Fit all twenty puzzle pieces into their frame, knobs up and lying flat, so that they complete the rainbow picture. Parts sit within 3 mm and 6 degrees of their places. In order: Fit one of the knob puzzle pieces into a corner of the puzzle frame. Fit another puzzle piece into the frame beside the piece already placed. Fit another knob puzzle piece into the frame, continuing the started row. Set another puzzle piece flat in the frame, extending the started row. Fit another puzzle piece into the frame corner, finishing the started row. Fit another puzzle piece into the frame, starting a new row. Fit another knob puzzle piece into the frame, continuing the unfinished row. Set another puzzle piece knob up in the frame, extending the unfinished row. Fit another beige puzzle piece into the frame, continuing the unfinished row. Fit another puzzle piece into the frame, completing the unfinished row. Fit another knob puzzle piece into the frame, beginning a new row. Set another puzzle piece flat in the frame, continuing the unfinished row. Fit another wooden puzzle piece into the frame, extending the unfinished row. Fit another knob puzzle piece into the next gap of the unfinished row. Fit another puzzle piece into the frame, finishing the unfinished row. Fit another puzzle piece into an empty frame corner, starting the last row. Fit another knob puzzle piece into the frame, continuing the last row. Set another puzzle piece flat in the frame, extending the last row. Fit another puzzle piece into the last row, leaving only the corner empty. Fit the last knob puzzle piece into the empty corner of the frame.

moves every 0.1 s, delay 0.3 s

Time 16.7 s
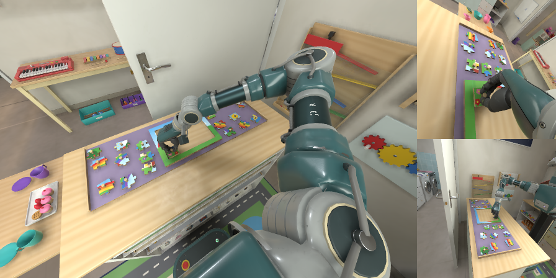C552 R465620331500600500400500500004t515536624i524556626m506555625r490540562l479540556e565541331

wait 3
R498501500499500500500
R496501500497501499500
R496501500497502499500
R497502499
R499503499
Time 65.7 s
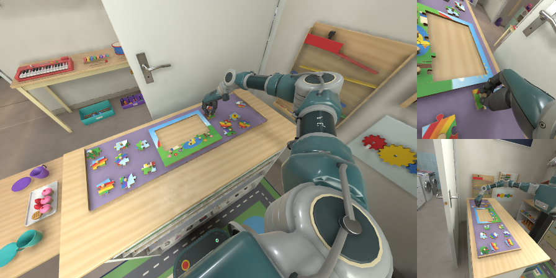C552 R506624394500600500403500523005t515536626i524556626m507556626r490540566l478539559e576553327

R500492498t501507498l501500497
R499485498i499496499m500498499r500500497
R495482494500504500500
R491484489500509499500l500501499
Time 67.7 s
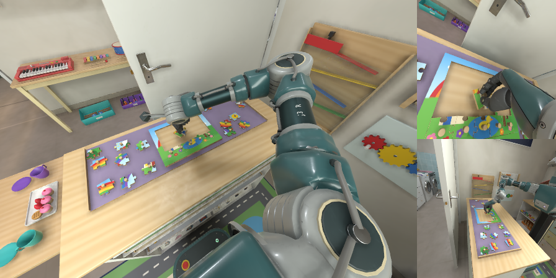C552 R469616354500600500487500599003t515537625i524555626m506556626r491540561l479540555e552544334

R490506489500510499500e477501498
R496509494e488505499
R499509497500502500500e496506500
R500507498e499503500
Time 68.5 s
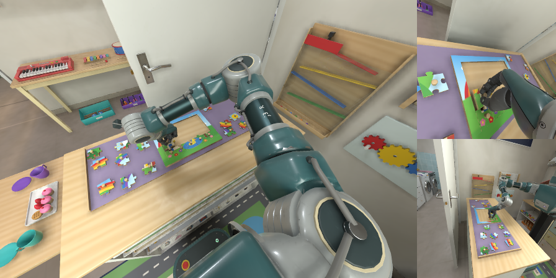C552 R457620341500600499526501596003t515537625i524555626m506556626r491540561l479540555e527546335

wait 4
R499501497501500501500
R499502496501500502500
R500503497
R500504498
R500504499
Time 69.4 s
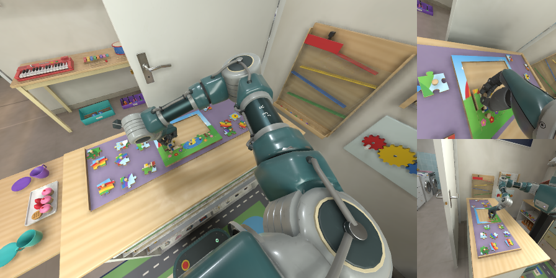C552 R457620341500600500526500596003t515537625i524555626m506556626r491540561l479540555e527546335

R499504499
R499504499
R500504499500499500500
R500503499
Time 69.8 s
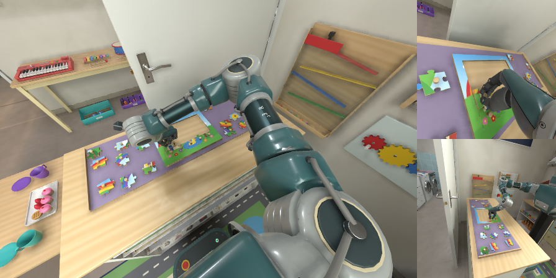C552 R457622340498600500526500596003t515537625i524555626m506556626r491540561l479540555e527547335

R500503499
hold
hold
Rt500504499i499497499r500501500
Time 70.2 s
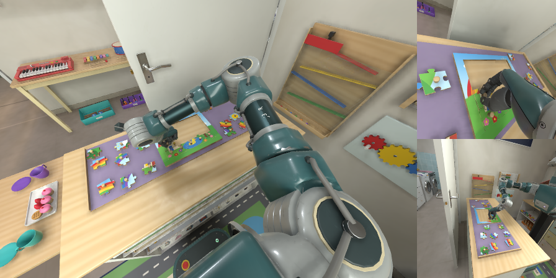C552 R457623340498600500525501597003t515537624i524555626m506556626r491540561l479540555e527548335

Rt500501500i500499500m500499500r500501500
Rt500499500i500501500m500501500r500499500
Rt500499500i500502500m500502500r500499500
Rt500498500i500503500m500503500
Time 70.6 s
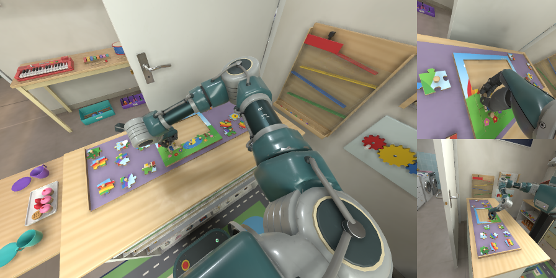C552 R457623340498600500525500597003t515537625i524555626m506556626r491541561l479540555e527548335

Rt500498500i500503500m500503500
Rt501493500i500509500m500506500r500500501l500500501
Rt501493500i500511500m500506500r500500502l500500502
Rr499500503
Rt500498500i499506500l500500502
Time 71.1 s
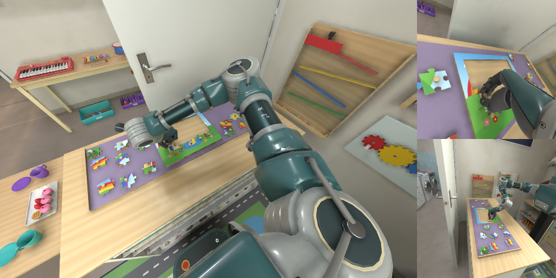C552 R457623340498600500525500597008t514535625i524557626m506559626r491540561l479540555e527548335

R499499499t500501500i499503499r500500502
R499491499500500499500i500501499r500500502l500500501
R499484497500500498500i500497500l500499501
R496486492500502499500i500496501
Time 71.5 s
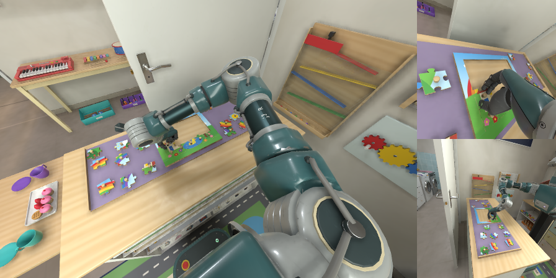C552 R457623340498600500525501597023t515528625i524568626m506564626r490540564l479540558e527548335

R493492486500506499500
R488497477500510499500i500498500e474498495
R483499468500514500500l501500501e465499492
R479500462500517500500e456493487
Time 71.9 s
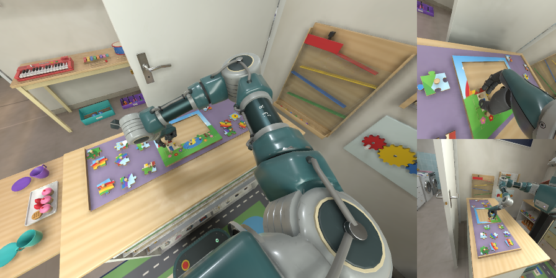C552 R456618339500600500527500596021t515530625i523566625m506565626r490540566l478539559e526546335

R479501460500517500500e453484482
R482500465501515500500e461490483
R487500473500512499500e474501488
R492503483500508500500
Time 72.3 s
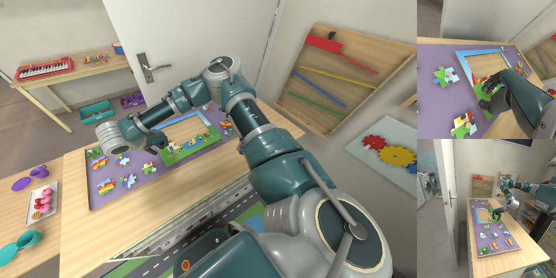C552 R450618327500600499545501589020t515530625i523564625m506565626r490540566l479539560e512545331

R495506490500504500500
R498505495
hold
R500501499500500500500
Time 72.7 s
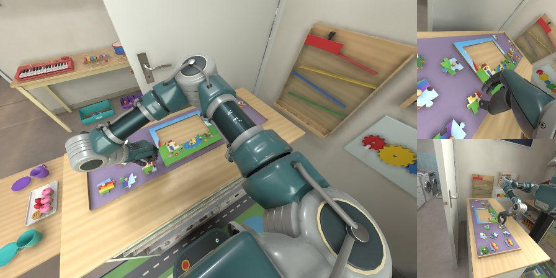C552 R444618315500600500561500579020t515530625i523564625m506565626r490540566l479539560e499543326

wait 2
R500501499
R501504499
R501508499
R501511499
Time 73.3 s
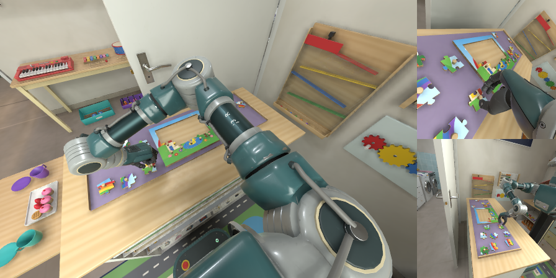C552 R443619314500600499562500579020t515530625i523564625m506565626r490540566l479539560e498545325

R500513499t500504500i500497500m500497500
R500511498t500506500i500495500m500494500
R499507498t500506500i500495500
Rt500506500i500495500m500494500
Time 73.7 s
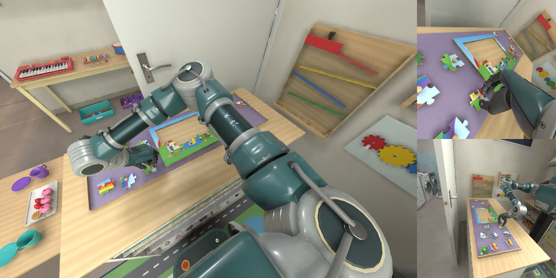C552 R444622314500600499562500579020t515530625i523564625m506565626r490540566l479539560e498546325

R500501499t500506500i500495500m500494500
Rt500506500i500495500m500494500
Rt500502499i500499499m500496499
Rt500508497i500497498m500498498r500500499l500500499
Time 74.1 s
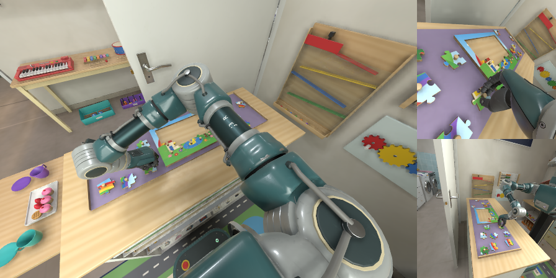C552 R443625314500600499562500579008t515535625i523559626m506559626r490540566l479539560e497548325

Rr500500497l500500498
R500500499l500500497
R500493499r500500497
R500486500m500497499r500501498l500501498
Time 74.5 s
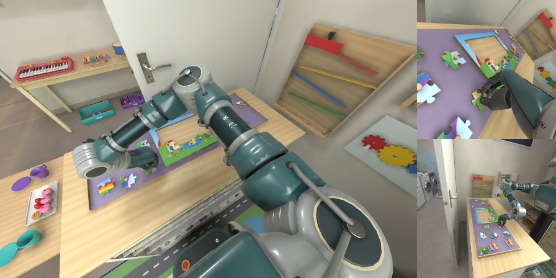C552 R443625314500600499562501579005t515536625i524557625m506555626r490540566l479539560e497548325

R502483502500496500500
R505484505500491500500
R509489510500483500500e518483507
R511493515500476500500e527482510
